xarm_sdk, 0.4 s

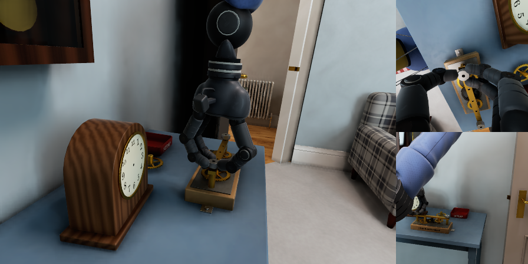R 580 -11 83, 1 0 -100, 98 -18 1, 13, tips 0 -19 158, 15 15 160, -15 17 161. Base. Camera 443 401 299, 38 -87 -32, -91 -42 7
arm.set_servo_cartesian([580.5, -11.3, 83.4, 179.5, -0.1, 79.4])
arm.set_gripper_position(70)
arm.move_thumb(0.0, -19.1, 158.3)
arm.move_index(15.2, 14.9, 160.0)
arm.move_middle(-15.2, 17.1, 160.5)
base.move(0.0, 0.0, 0.0)

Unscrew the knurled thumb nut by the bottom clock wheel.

arm.set_servo_cartesian([581.7, -10.2, 82.5, 179.8, -0.2, 35.3])
arm.set_gripper_position(143)
arm.move_thumb(0.0, -25.0, 158.3)
arm.move_index(15.2, 23.0, 159.9)
arm.move_middle(-15.2, 22.3, 159.7)
